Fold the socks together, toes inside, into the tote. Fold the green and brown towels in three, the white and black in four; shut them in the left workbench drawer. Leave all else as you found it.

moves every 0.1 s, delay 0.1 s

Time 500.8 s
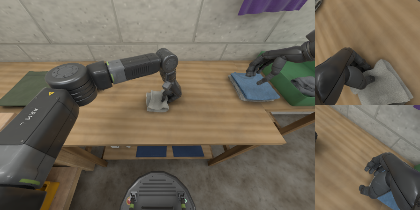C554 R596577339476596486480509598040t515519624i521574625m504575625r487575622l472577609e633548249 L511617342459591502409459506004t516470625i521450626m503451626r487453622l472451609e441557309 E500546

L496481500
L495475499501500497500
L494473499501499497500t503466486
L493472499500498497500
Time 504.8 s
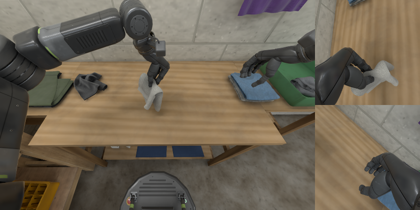C554 R585573332485599491475505597040t515519624i521574625m504575625r487575622l472577609e634547247 L497580334474595482420468448004t514469625i520450625m505451626r487453622l472451609e417538304 E500546

R486494492503498497500 L493489492499482501500
R485493492502498497500 L493488492500482500500
R485493491502498496500 L492488491500481500500
R485494491502498496500 L492488491500481501500e496485495
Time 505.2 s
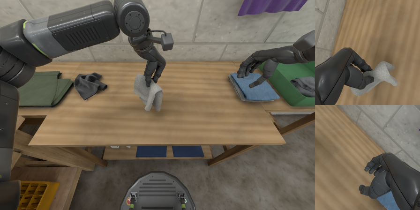C554 R581571330490599494473503596040t515519624i521574625m504575625r487575622l472577609e634547247 L494576331478594475436467431004t513469625i520451625m505450626r487453622l472451609e415534302 E500546

R486494491502498497500 L493489491499481501500
R486494492502498497500 L493488491499482501500
R486493492502497497500 L493488491499481500500
R485494491502497497500 L493489491500481500500
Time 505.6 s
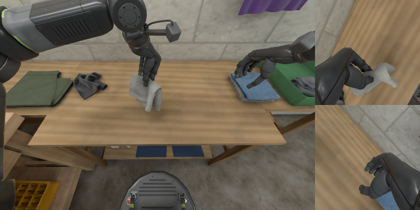C554 R576569327494600497471501596040t515519624i521574625m504575625r487575622l472577609e634546248 L492572328484594470455466417004t513469625i520451625m505450626r487452622l472451609e413529300 E500546

R486494491502498497500 L492489491500481500500
R486494491502498497500 L493489491500482501500
R489495493502498498500 L494490492499485501500
R491496495501499498500 L496493494499490501500
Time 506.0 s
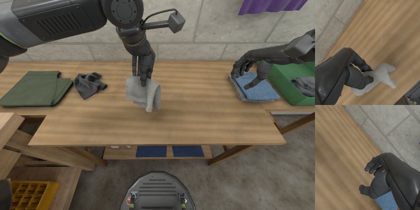C554 R571567324498600500468500595040t515519624i521574625m504575625r487575622l472577609e633545250 L490568325492594467477466409004t512469625i520451625m505450626r487452622l472451609e412525298 E500546

L497496497500495500500
R497498498 L498498499500498500500
hold
hold
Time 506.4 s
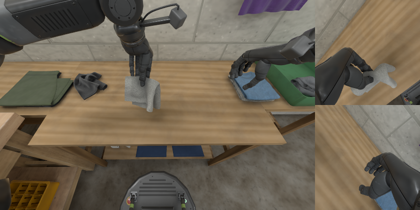C554 R569567323500600500467500594040t515519624i521574625m504575625r487575622l472577609e633545251 L489567324494594466483465408004t512469625i520451625m505450626r487452622l472451609e411524298 E500546

hold
hold
B499500502
B495499509
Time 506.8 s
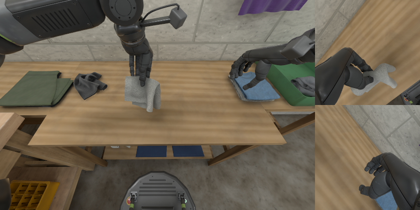C554 R569567323500600500467500594040t515519624i521574625m504575625r487575622l472577609e633545251 L489567324494594466483465408004t512469625i520451625m505450626r487452622l472451609e412524298 E500546

B487497520
L499498497 B479495533
B472494544
B465492555
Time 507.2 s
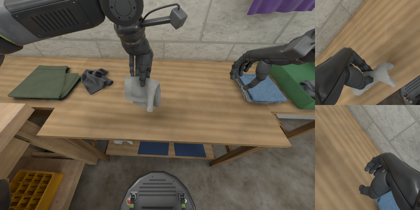C554 R569567322500600500467500594040t515519624i521574625m504575625r487575622l472577609e633545249 L490567323493594466483465408004t512469625i520451625m505450626r487452622l472451609e413523300 E500546

B459490564
B456489571
B452487577
B450486581
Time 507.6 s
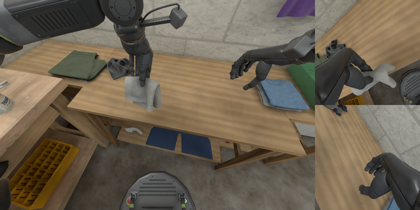C554 R570566323500600500467500594040t515519624i521574625m504575625r487575622l472577609e634545249 L490567323494594466483465408004t511469625i520451625m505450626r487452622l472451609e414523303 E500546

B449486582
B449487582
B450487580
B453488575
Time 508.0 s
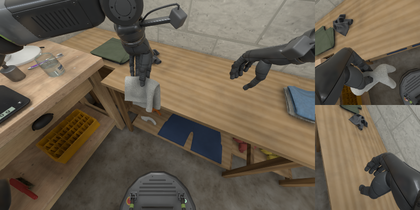C554 R570566323500600500467500594040t515519624i521574625m504575625r487575622l472577609e634545250 L490567324494594466483465408004t511469625i520451625m505450626r487452622l472451609e414524303 E500546

B457489570
B461490562
B467491553
B473493543
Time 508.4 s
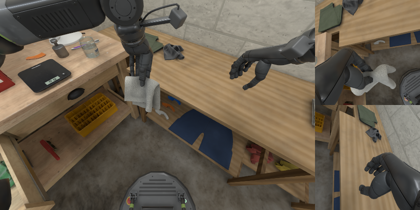C554 R570567323500600500467500594040t515519624i521574625m504575625r487575622l472577609e634545251 L490567324494594466483465408004t510469625i520452625m505450626r487452622l472451609e413524302 E500546

B481496531
B489498518
B496500508
B499504508
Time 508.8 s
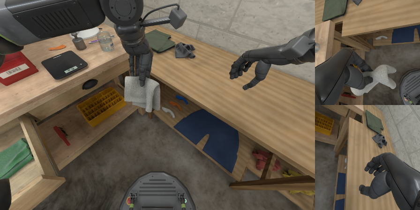C554 R569566323500600500467500594040t515519624i521574625m504575625r487575622l472577609e633545252 L489567324494594466483466408004t510469625i520452625m505450626r487452623l472451609e412524299 E500546

B498509517
B495515529
B493521541
B491527551
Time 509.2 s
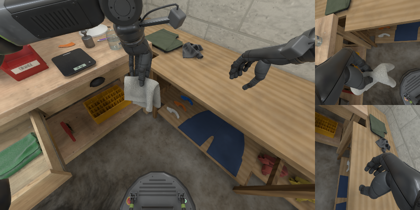C554 R569567323499600500467500594040t515519624i521574625m504575625r487575622l472577609e633545249 L489567324493594466483465408004t510469625i520452625m505450626r487452623l472451609e412524299 E500546

B490532561
B488535567
B487537573
B486540579
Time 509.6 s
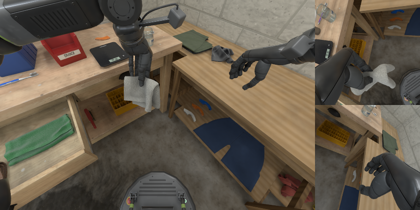C554 R569567323500600500467500594040t515519624i521574625m504575625r487575622l472577609e636545248 L489567324494594466483465408003t510469625i520452625m505450626r487451623l472451609e415524300 E500546

B486541581
Lr501502499 B485543584
B485543585
B486541582
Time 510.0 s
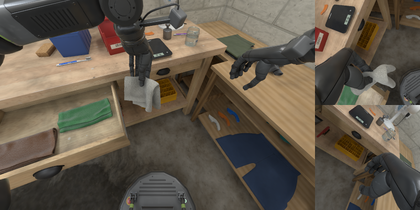C554 R569567323500600500467500594040t515519624i521574625m504575625r487575622l472577609e636545247 L489567323494594466483465408003t509469625i520452625m505450626r487451623l472451609e416524301 E500546

B486540578
B487537572
B488534567
B490529558
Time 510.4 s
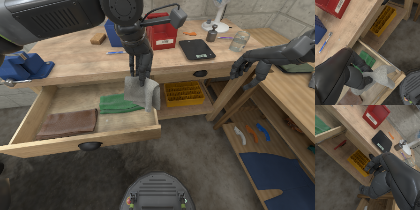C554 R570566323500600500467500594040t515519624i521574625m504575625r487575622l472577609e636545248 L490567324494594466483465408003t509469625i520452625m505450626r487451623l472451609e416524300 E500546

B492525549
B494521539
B496515527
B498508516
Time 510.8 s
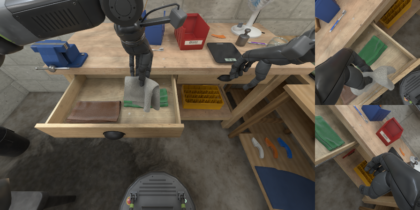C554 R570566323500600500467500594040t515519624i521574625m504575625r487575622l472577609e635545250 L490567324494594466483465408003t509469625i520452625m505449626r487451623l472451609e414524299 E500546

hold
hold
hold
hold
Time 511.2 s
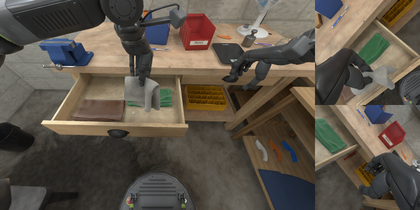C554 R569567323500600500467500594040t515519624i521574625m504575625r487575622l472577609e633545251 L490567324494594466483465408003t509469625i520453625m505449626r487451623l472451609e411524298 E500546

hold
hold
hold
hold
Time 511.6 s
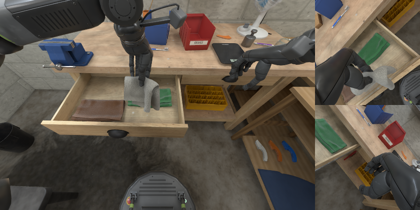C554 R569567323500600500467500594040t515519624i521574625m504575625r487575622l472577609e633545251 L489567324494594466483465408003t509469625i520453625m505449626r487451623l472451609e412524298 E500546

hold
hold
hold
hold
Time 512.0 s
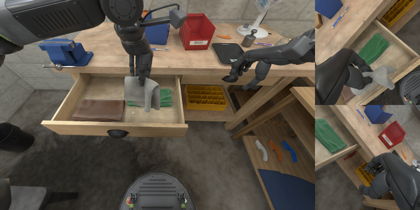C554 R569567323500600500467500594040t515519624i521574625m504575625r487575622l472577609e633545251 L489567324494594466483465408003t509469625i520453625m505449626r487451623l472451609e412524298 E500546

R490499502t500503500i500497500m500497500r500496500l500496500 L492499499
R479500506501501500500t500509500i500491500m500491500r500491500l500491500 L484499498500501500500
R466501510502502500500t500512500i500488500m500488500r500488500l500488500 L475499498
R458502512502502500500t500511500i500488500m500488500r500488500l500488500 L469499498500501500500
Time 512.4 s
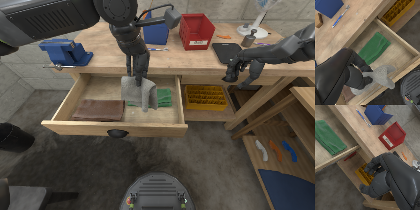C554 R565567325500600501468499595030t515524624i521569626m504569625r487570622l472571609e632545254 L486567324493594466482465408003t509469625i520453625m505449626r487451623l472451609e409524297 E500546

R455504513502502501500t500510500i500494500m500493500r500494500l500495500 L467499498500501500500
R455506513502503501500t500502500i500494500m500495500r500494500l500495500 L467499498500502500500
R457507513503503501500t500503500m500496500 L469499498500502500500
R457508513503503500500t500502499i500497499m500499499e475496536 L469499498500502500500
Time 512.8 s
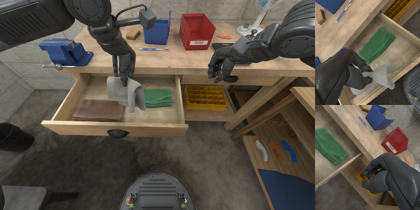C554 R548569330499600503471497596010t515534624i521559626m504559625r487560622l472562609e625544268 L474567323493594466480465408003t509469625i520452625m505449626r487451623l472451609e400527292 E500546

R459509513503502500500t501512496i500493497m500497498 L470499498
R459510512502502500500t500501500i500499500m500499500 L470499498500502500500e478504483
R461512512502502501500t501507498i500496499m500497500 L471499498
R461512512503503501500t501513495i500493498m500496499 L472499498500502500500
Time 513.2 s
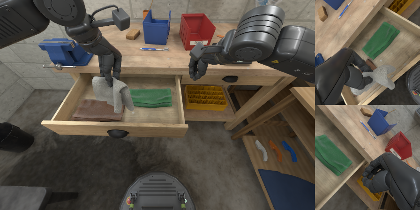C554 R533573336499600506474494596001t516540623i521555625m504557625r487558622l472560609e615543282 L463567323492594466478465409003t509469625i520452625m505449626r487451623l472451609e391529286 E500546

R463513512503503501500t499497502i500503501m500501501 L473499499
R463513511503502501500m500502501 L474499499501502500500
R464515511503502501500t500493503 L475499500
R464517511503502501500 L474499499
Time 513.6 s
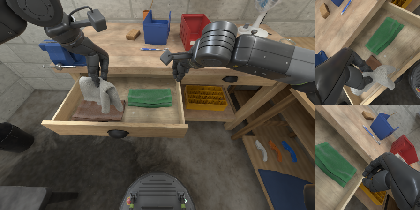C554 R519578341498600510477490597004t515538624i521557625m504557625r487558622l472560609e603544292 L452567323491594467475466409003t509469625i520452625m505449626r487451623l472451609e384532280 E500546

R463520511503502501500 L473498499
R463523512503502501500 L472498499
R463526511504502501500 L473499500500501500500
R465529511504503501500 L474499500
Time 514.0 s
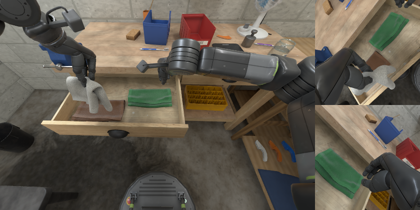C554 R504587346497599513480487597006t515537625i521557626m504557625r487558622l472560609e591548300 L442567323491594467475466409003t509469625i520452625m505449627r487451623l472451609e379534274 E500546

R468532510504502501500 L478499499
R472533510504502500500 L481498499e492501488
R478534508504502500500 L487499499
R483535506503502501500 L491498499
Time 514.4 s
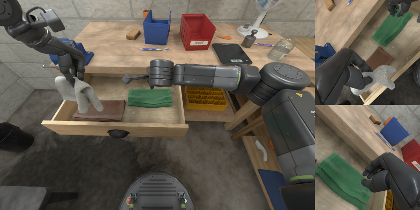C554 R492599350498598518483482597006t515537625i521557626m504557625r487558622l472560609e578555305 L433567323491594467474466410003t509469625i520452625m505449627r487451623l472451609e375536268 E500546

R488536505 L496498499
R492537504501501501500
R495540504
R496542503
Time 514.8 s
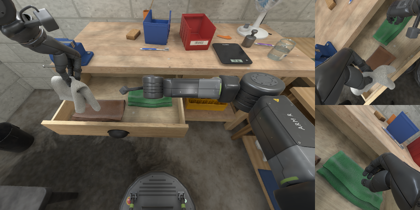C554 R487614353497598520485480597006t515537625i521557626m504557625r487558622l472560609e571563306 L431567323491594467474466410003t509469625i520452625m505449627r487451623l472451609e374536267 E500546

R498536501
R499526500 L501499499500501500500
R501513500
hold
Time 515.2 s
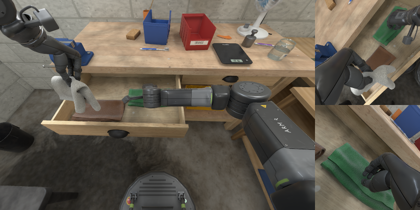C554 R486627354497598520485480597006t515537625i521557626m504557625r487558622l472560609e569570304 L431567323491594467473466410003t509469625i520452625m505449627r487451623l472451609e374536267 E500546

R501499499
hold
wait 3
R503498500 L503498499
hold
